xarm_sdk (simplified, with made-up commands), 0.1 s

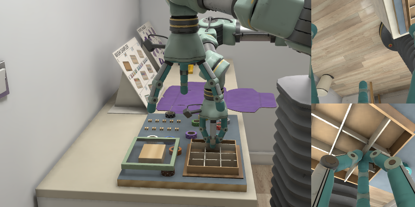R 416 -30 62, 1 -2 -100, -10 -100 2, 0, tips 0 -9 146, 5 4 147, -6 4 146. L 509 287 309, 0 0 -100, 0 -100 0, 142, tips 0 82 147, 71 -41 147, -71 -41 147. Base. Camera 529 1103 578, 5 -95 -32, -100 -4 -4
right.set_servo_cartesian([416.2, -30.4, 61.5, 179.1, -0.5, -5.6])
right.set_gripper_position(0)
right.move_thumb(0.0, -8.7, 146.5)
right.move_index(4.9, 4.0, 146.6)
right.move_middle(-6.2, 4.1, 146.2)
left.set_servo_cartesian([509.1, 287.3, 309.2, 179.9, 0.1, 0.0])
left.set_gripper_position(850)
left.move_thumb(0.0, 82.0, 146.6)
left.move_index(71.1, -41.0, 146.5)
left.move_middle(-71.1, -41.0, 146.5)
base.move(0.0, 0.0, 0.0)

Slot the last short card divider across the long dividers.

right.set_servo_cartesian([416.3, -30.6, 53.9, 179.1, -0.5, -5.7])
right.set_gripper_position(15)
right.move_thumb(0.0, 4.5, 139.6)
right.move_index(-10.4, -5.7, 135.5)
right.move_middle(8.9, -5.2, 135.3)
left.set_servo_cartesian([509.1, 287.1, 309.2, 179.9, 0.1, 0.0])
